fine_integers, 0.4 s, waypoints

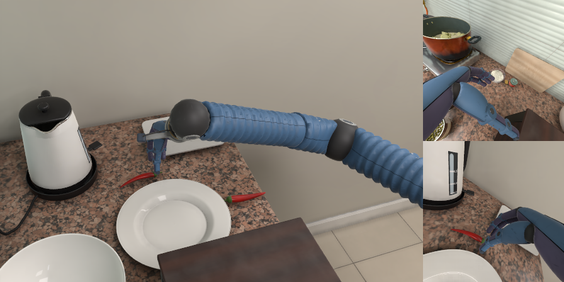R 694 -814 64, 24 -1 -97, -2 -100 1, 30, tips 15 19 144, 23 64 142, 6 65 142, -10 65 137. L 723 -52 289, 45 -60 -66, -58 -76 30, 116, tips 15 27 139, 23 -111 142, 6 -111 142, -11 -111 137. Camera 831 -22 817, -26 -72 -65, -95 32 3
69431,-81374,6399,31112,-304,3720,3049,1514,1904,14443,2293,6444,14175,590,6461,14197,-1036,6505,13741,72290,-5184,28924,23945,-6333,8702,11620,1505,2676,13883,2306,-11092,14216,604,-11079,14211,-1056,-11149,13747

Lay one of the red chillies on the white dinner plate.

71066,-82370,4187,31161,42,3557,3090,1513,1807,14419,2343,6485,14156,587,6494,14193,-1040,6483,13747,72304,-5166,28917,23934,-6328,8714,11620,1505,2676,13883,2306,-11092,14216,604,-11079,14211,-1056,-11148,13747
